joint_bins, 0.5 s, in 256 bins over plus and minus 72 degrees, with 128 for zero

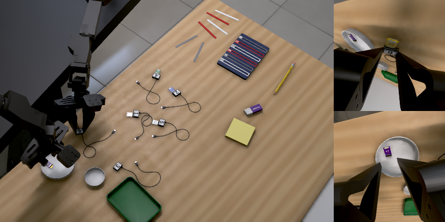R joints 29 8 122 0 50 32, 350 -312 53, 0 0 -100, 7 100 0, 31. L joints 66 65 32 -5 48 39, 356 -177 34, 29 -50 -82, 54 79 -29, 24. Camera 875 -709 1279, -22 50 -84, 86 51 7

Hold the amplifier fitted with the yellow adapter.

145 119 134 106 124 152 120 121 126 132 159 129 133 55
